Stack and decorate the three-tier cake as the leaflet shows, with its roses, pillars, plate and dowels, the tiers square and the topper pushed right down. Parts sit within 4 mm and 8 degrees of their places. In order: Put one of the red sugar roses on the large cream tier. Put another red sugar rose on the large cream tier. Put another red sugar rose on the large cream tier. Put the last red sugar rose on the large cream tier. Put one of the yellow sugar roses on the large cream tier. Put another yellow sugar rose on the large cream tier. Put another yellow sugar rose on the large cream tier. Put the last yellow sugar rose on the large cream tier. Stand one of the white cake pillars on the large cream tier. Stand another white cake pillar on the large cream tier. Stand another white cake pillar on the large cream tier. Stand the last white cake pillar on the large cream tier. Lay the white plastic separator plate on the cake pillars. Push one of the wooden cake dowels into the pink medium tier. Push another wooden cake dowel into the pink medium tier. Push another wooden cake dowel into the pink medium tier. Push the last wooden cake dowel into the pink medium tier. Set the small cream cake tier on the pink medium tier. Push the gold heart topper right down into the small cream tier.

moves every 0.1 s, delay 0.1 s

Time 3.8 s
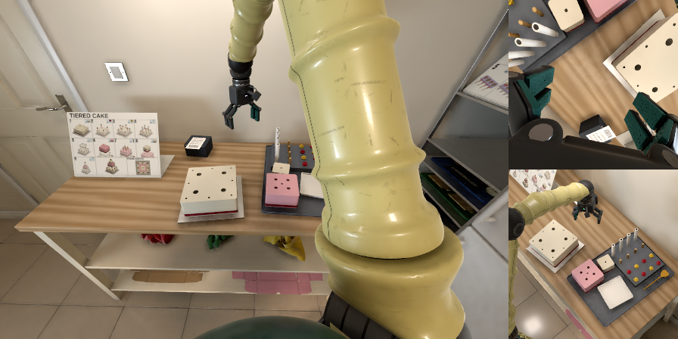C538 R487589439501600500419500441112e512474336 E464538

hold
hold
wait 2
R505496500500501500500
R512493501500503500500
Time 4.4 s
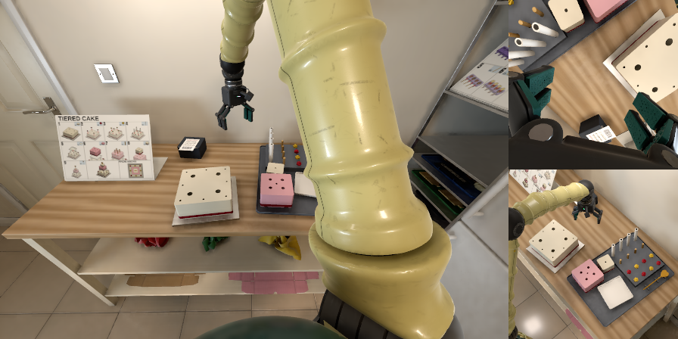C538 R483589439501600500421500439112e510474336 E463538

R525498502500507500500
R536507503500510500460
R544514504500512500460
R548517504500513500460
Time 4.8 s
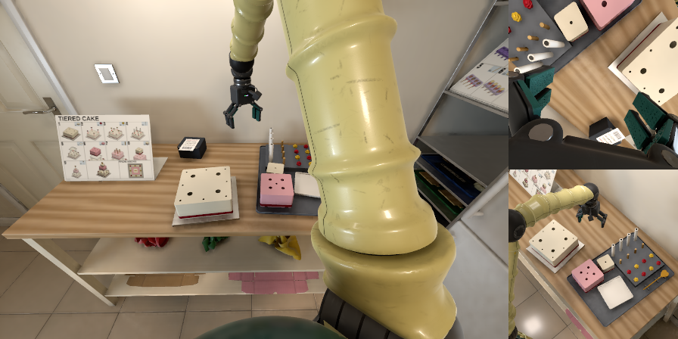C538 R493589440500600500415500447108e514473336 E463538

R549519504500514500460
R548520504500514500469
R548522504500513499500
R548523504500513499500
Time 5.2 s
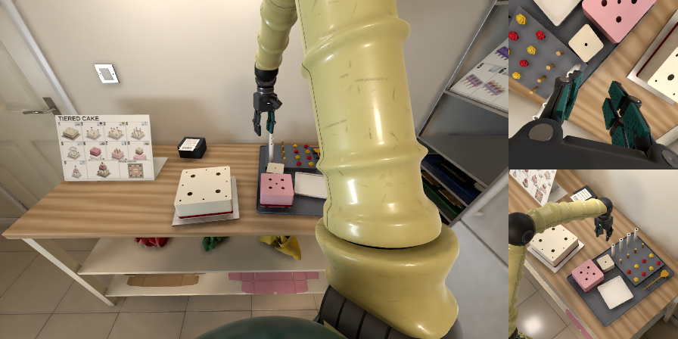C538 R514597442500600500406499466036e521474341 E463538

R546523504501513500500
R546524504501512500500
R545525503500512499500e511512517
R544526503500512499500e510513518
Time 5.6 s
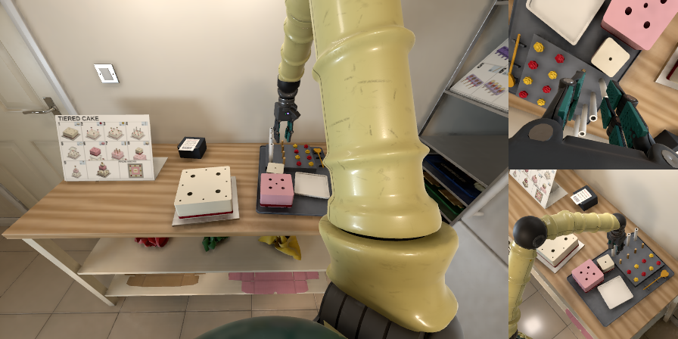C538 R535608444499600500401499485037e529478347 E463538

R541528503500512499500
R538529503501511499500
R527527502501507500500
R513520501500503500500
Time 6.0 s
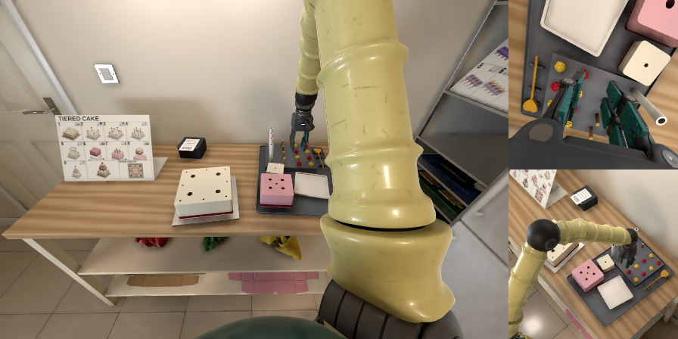C538 R554620445500600500400500503037e535485356 E463538

R504510500500502499500
hold
R499499499
hold
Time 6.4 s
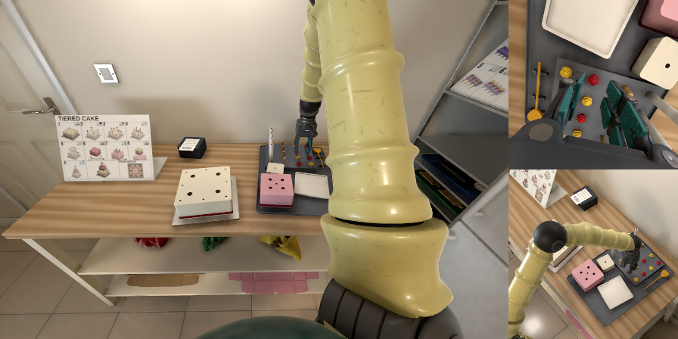C538 R557626446500600500400500507037e537488359 E463538

R500501499
R499510500
R499520501
R499527502
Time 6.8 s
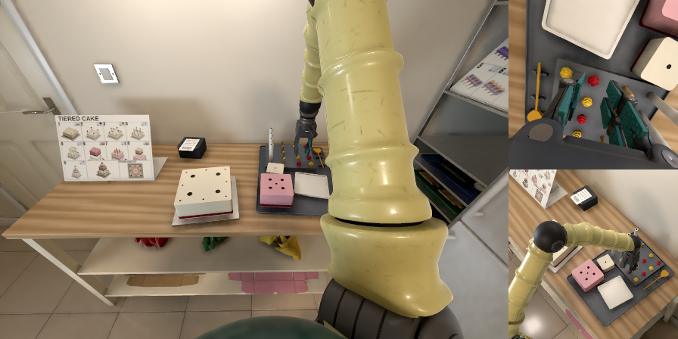C538 R557628446500600500400500506037e537488360 E463538

R500528501
R500524500
R500519499
R499511499
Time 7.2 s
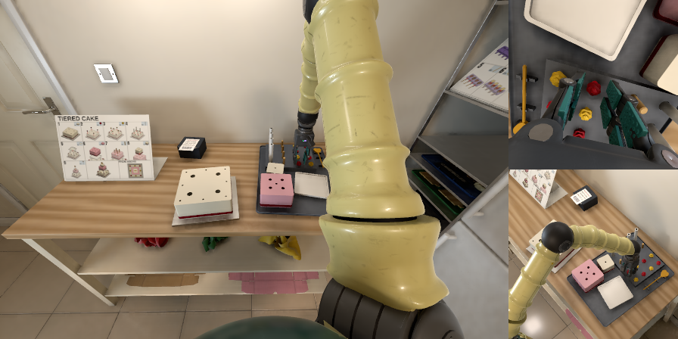C538 R557640446500600500400500506037e538495366 E463538

hold
hold
R500498499500500500477
hold
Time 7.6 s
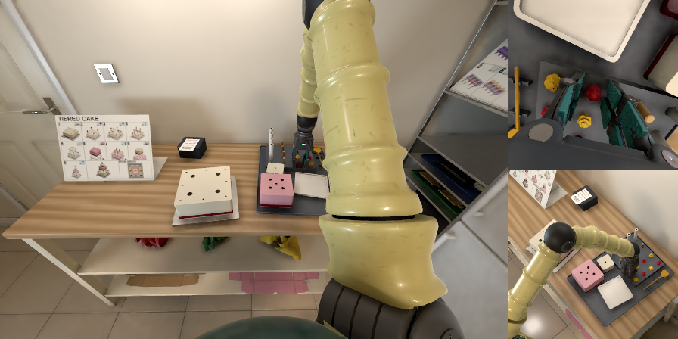C538 R557643446500600500400500506037e538496367 E463538

hold
hold
R500497499
R500487499
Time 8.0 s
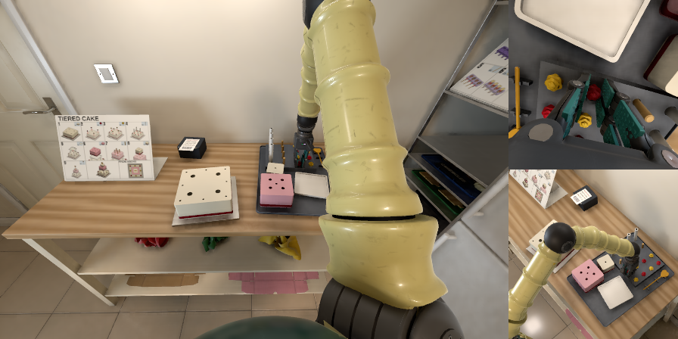C538 R557643446500600500400500506021e538496367 E463538

R499475500
R499468499500500500490
R499469499
R500481500
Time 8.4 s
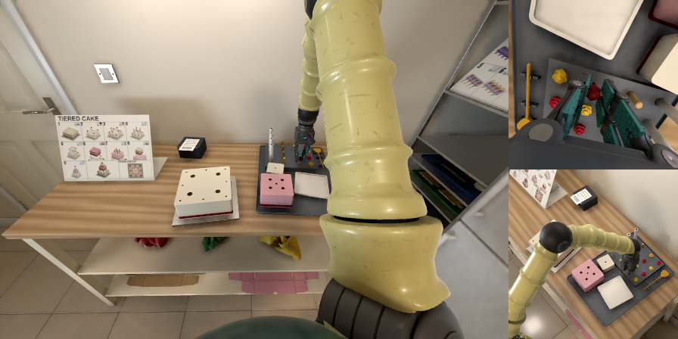C538 R557632446500600500400500506021e538490361 E463538

hold
hold
hold
hold
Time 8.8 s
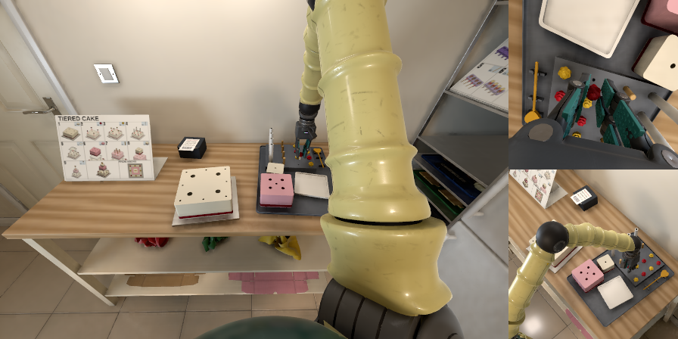C538 R557629446500600499400500506020e537489360 E463538

hold
hold
R493489498
R484477495
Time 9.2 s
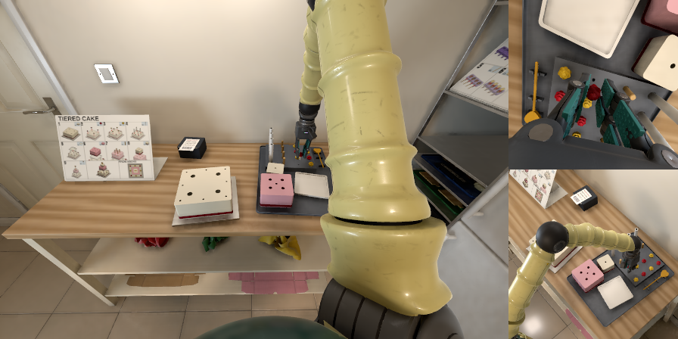C538 R557629447500600500400500506020e537489361 E463538

R471468491
R461467489
R456472488e469484476
R453477488e468487477
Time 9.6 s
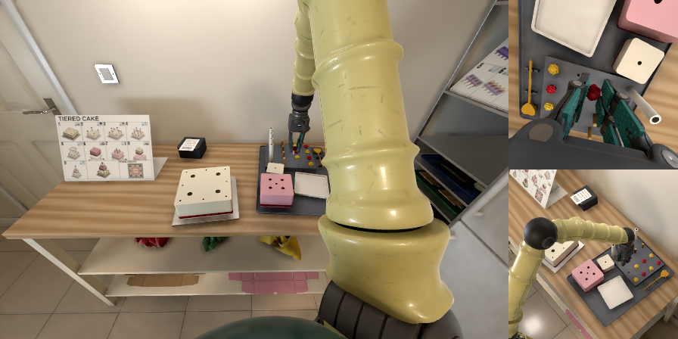C538 R546617444500600500400500506020e530482353 E463538

R451482487e470490478
R449483486e470491479
R448486486e471493480
R449488486500500501500e471495481
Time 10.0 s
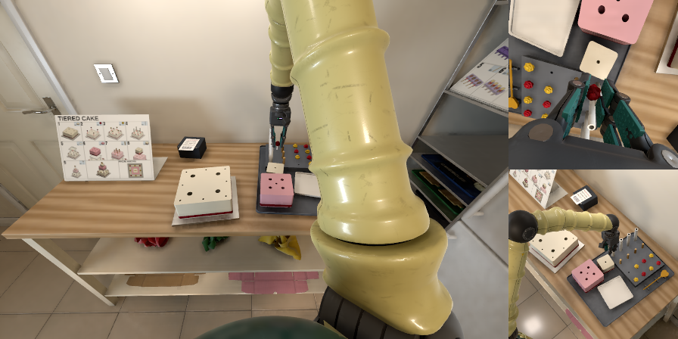C538 R524608438501600500400501506020e515477343 E463538

R449491486
R448492487
R447493487
R447495486
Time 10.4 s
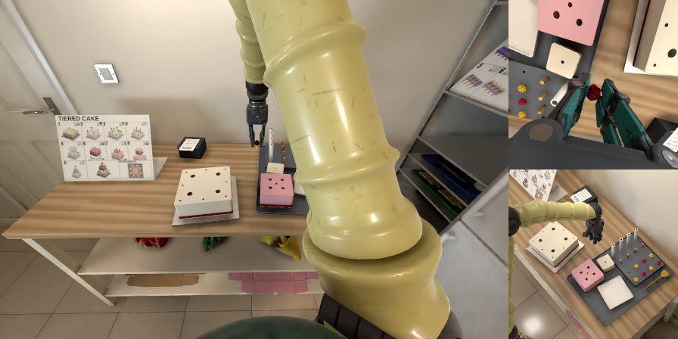C538 R501604432500600500400500506020e502476334 E463538

R448497486
R448498486
R448499486
R448500486e472508485
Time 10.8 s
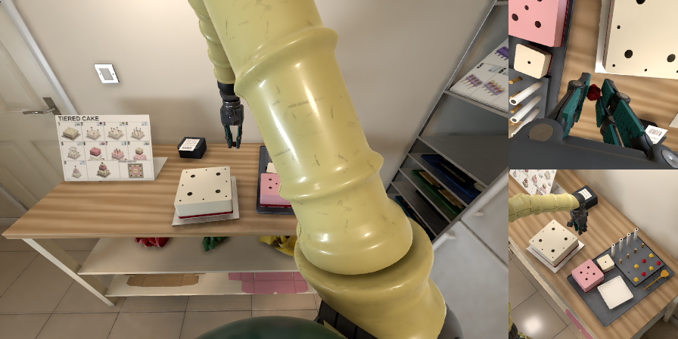C538 R478603425500600500400500506020e489477327 E463538

R448502486e471509485
R447504486e473510487
R448507487e477510490
R449510487e487508498
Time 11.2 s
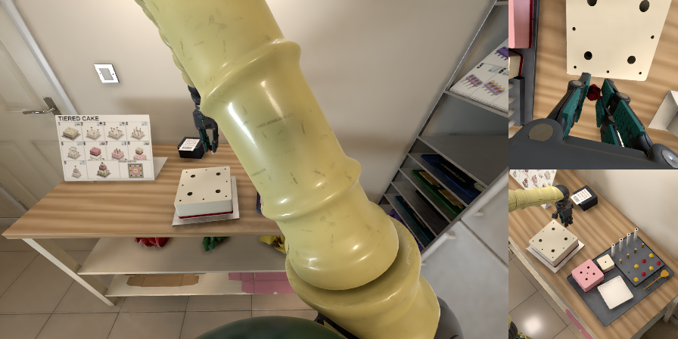C538 R455604419501600500400501507021e477481320 E463538

R452514487e491508502
R458517488e495508508
R471519492e497508510
R485518496
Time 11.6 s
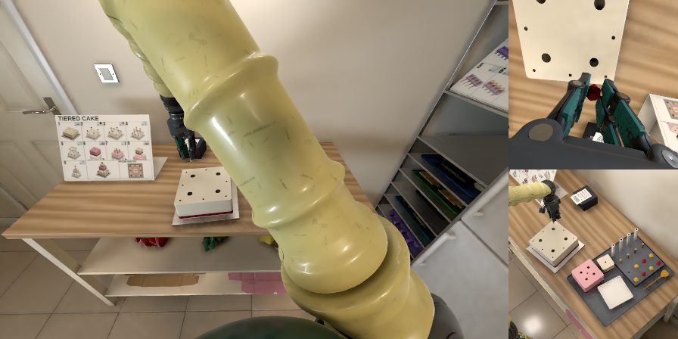C538 R434610413501600500400501506021e471485320 E463538

R496512499
hold
hold
R500499499
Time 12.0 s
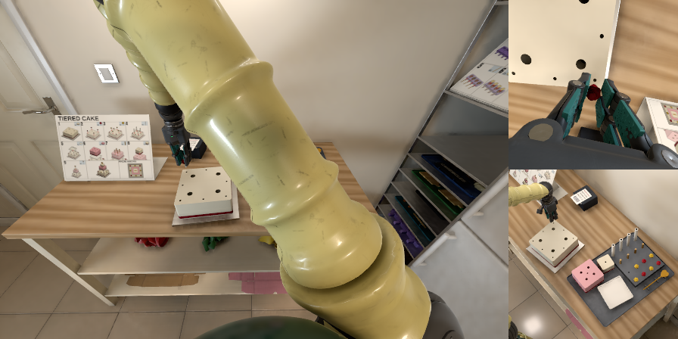C538 R430615413500600500400500506021e470488323 E463538

hold
hold
R499505500
R498510500
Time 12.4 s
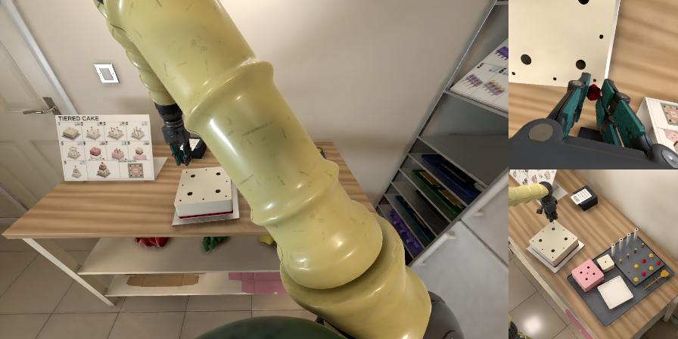C538 R430615412500600500400500506021e470488323 E463538

R498512500
R499511500
R500511500
R500513500
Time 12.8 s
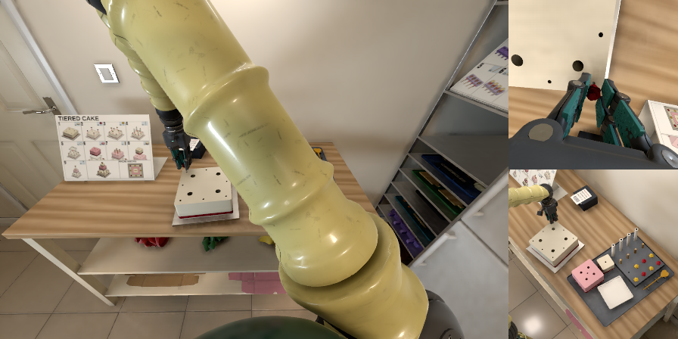C538 R429620413500600500400500506021e468490324 E463538

R500515500
R500515500500500500516
R500509500
R500503500
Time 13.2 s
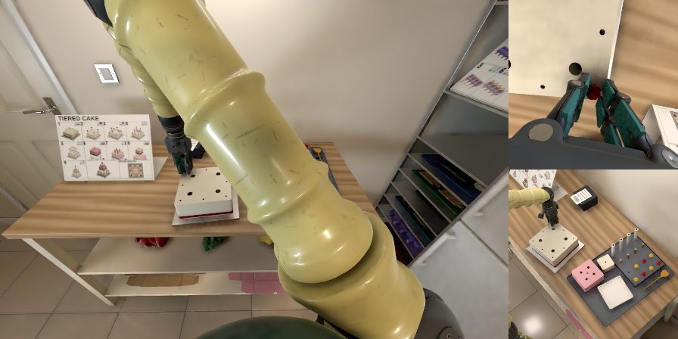C538 R429627413500600499400500506029e467493327 E463538

hold
hold
hold
R502487500
R505474501
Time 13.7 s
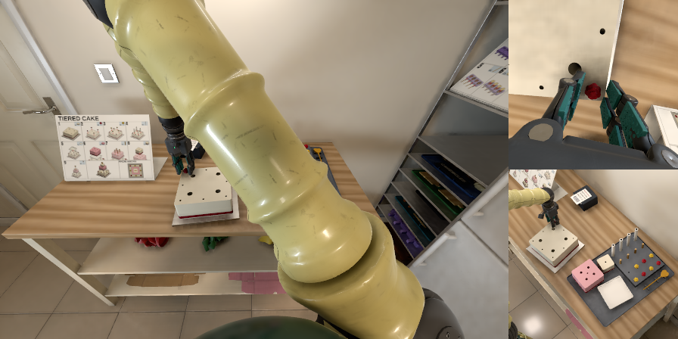C538 R429627412500600500400500506037e467493327 E463538

R516466504
R528466508
R539472513
R547478516
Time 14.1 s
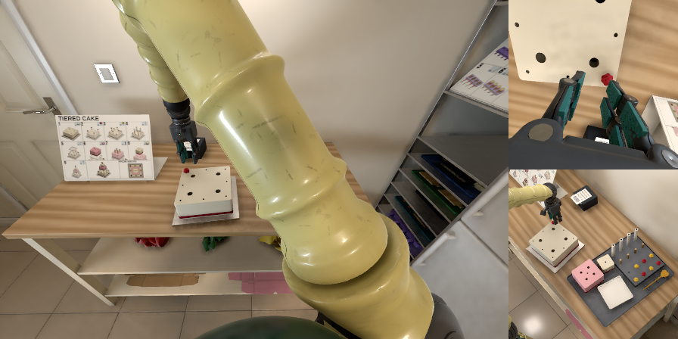C538 R438612415500600500400500506037e474486324 E463538

R551484516
R551488516
R552492517e526491510
R552495516
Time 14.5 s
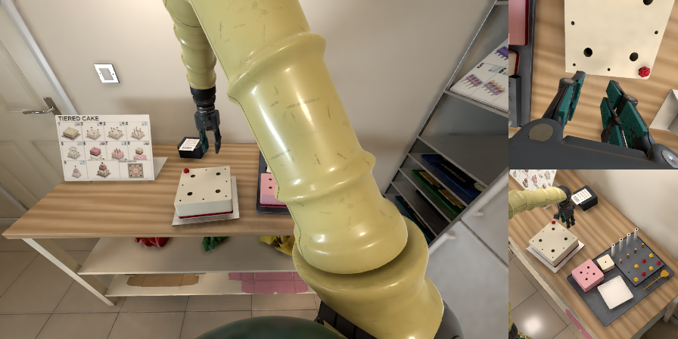C538 R461606423499600500400499506037e487479328 E463538

R552496517
R553497517
R553500517
R552502516
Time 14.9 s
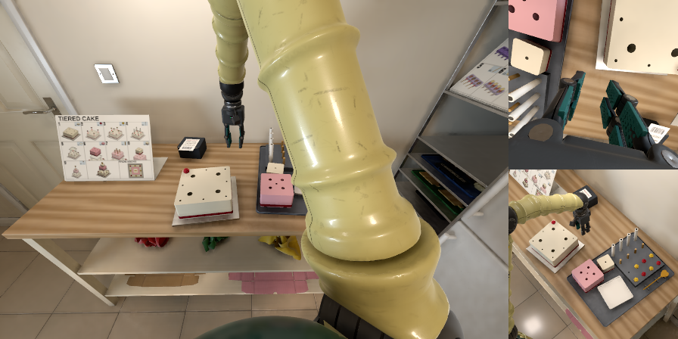C538 R484604431499600500400499506037e500476334 E463538

R552502516
R553503517
R553505517
R552506517
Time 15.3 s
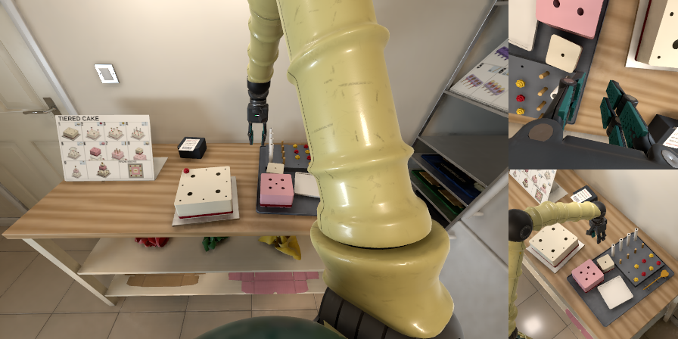C538 R508606438500600500400500506037e514476341 E463538

R552507517
R551509516
R551511516
R552512516
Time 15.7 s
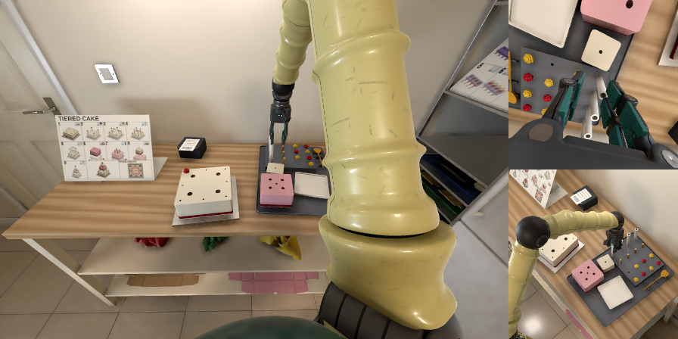C538 R531610446499600499400499506037e528479349 E463538

R551514516
R550516516
R548519516
R547522515
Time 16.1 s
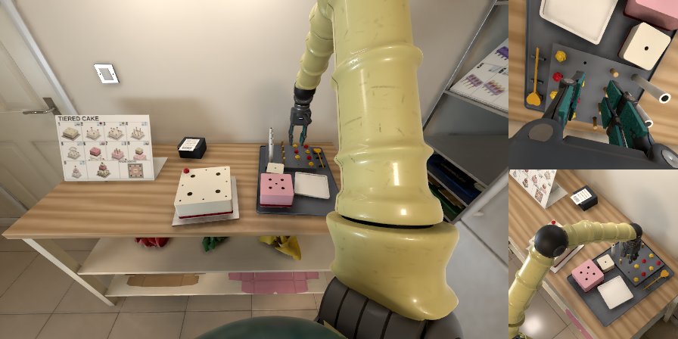C538 R553616453499600499400499507037e542485357 E463538

R543528513
R537532511
R523531507
R510526503
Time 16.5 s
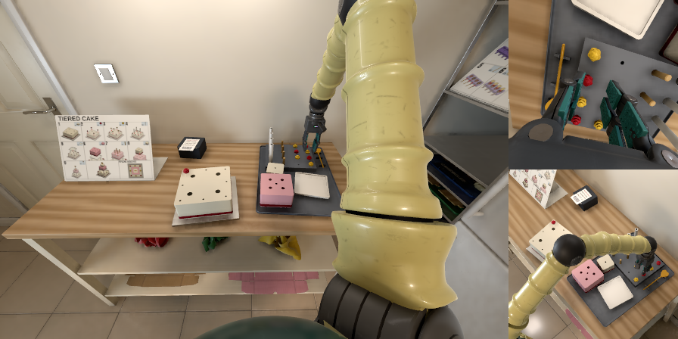C538 R571629459499600499400499507037e554495365 E463538

R502513500
hold
R498498498
hold
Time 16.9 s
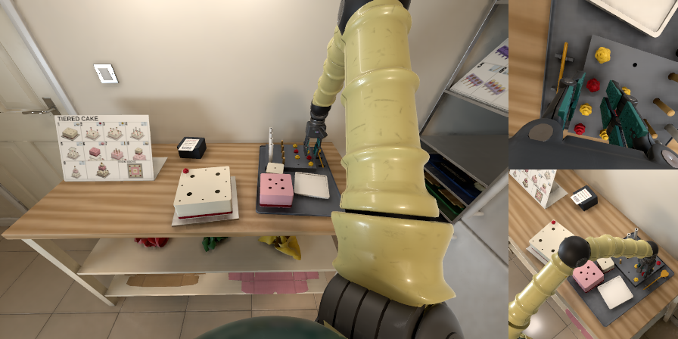C538 R573635459500600500400500506037e556499368 E463538

hold
hold
hold
R499499500
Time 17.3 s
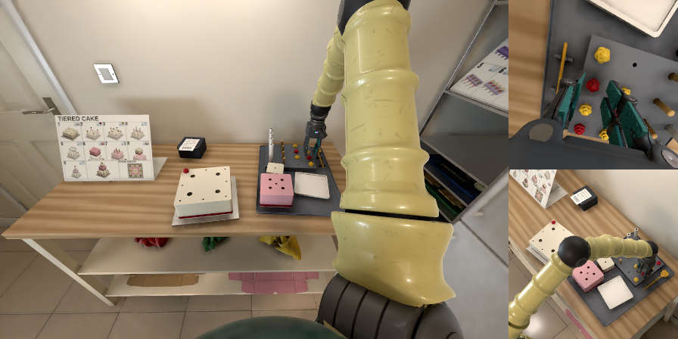C538 R573635459500600500400500507037e556499369 E463538

hold
hold
hold
R500508499
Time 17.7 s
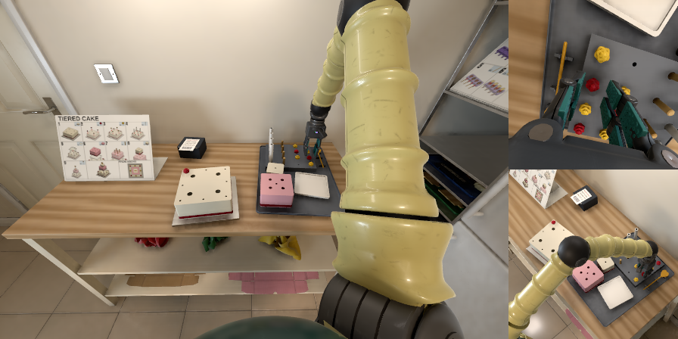C538 R573635459500600500400500507037e556500369 E463538

R500516500
R500518500
R500515500
R500507499
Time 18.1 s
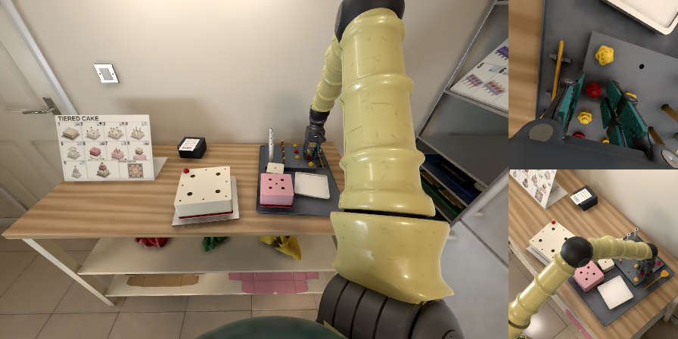C538 R573642459500600499400500507037e557503371 E463538

hold
hold
R499499499500500500477
hold
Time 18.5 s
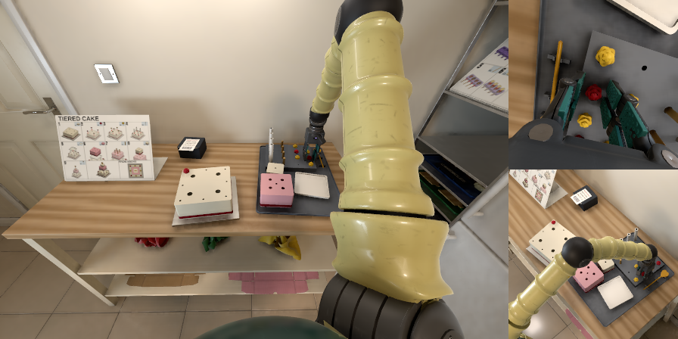C538 R573643460500600500400500507037e557504372 E463538

hold
hold
R500497500
R500487500
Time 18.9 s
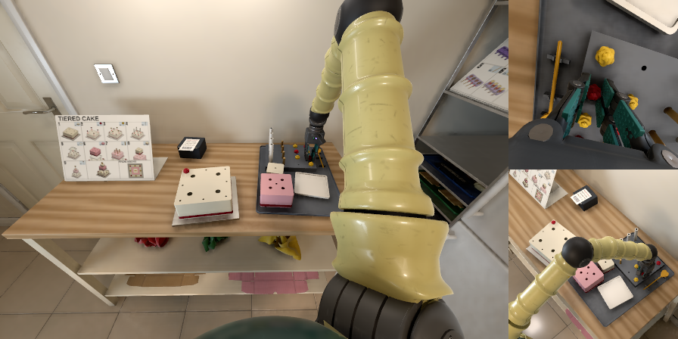C538 R573642460500600500400500507020e557504372 E463538

R499475499
R499467499501499499490
R499468499e493485489
R499481499500500500500e495492494
